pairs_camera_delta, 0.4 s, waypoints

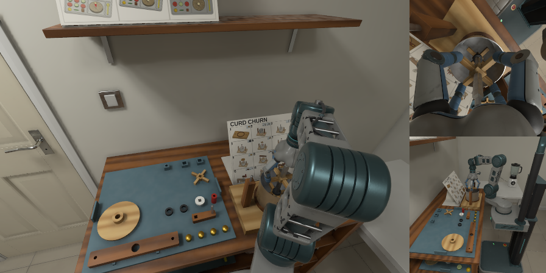R 286 145 669, 0 79 61, -98 12 -16, 90, tips 0 -55 157, 55 0 157, 0 55 158, -55 0 157. Base. Head -13 38. Camera 709, 0 -79 -62

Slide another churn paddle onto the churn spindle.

position x=+0 y=+9 z=+7 rotation rx=+0.2 ry=+0.1 rz=-0.1 grip=-15 thumb thumb_x=+0 thumb_y=+12 thumb_z=-2 index index_x=-20 index_y=+0 index_z=-3 middle middle_x=+0 middle_y=-20 middle_z=-3 ring ring_x=+20 ring_y=+0 ring_z=-3 | base forward=+0 left=+0 turn_left=+0.0 | head pan=+0.2 tilt=-0.1
